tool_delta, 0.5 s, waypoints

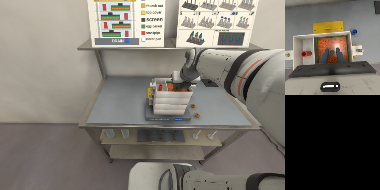R 189 348 440, 0 88 48, 100 0 0, 24. Base. Head 1 43. Camera 572, 0 68 73, 100 0 0

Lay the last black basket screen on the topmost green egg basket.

R530534441500503500505 B500500500
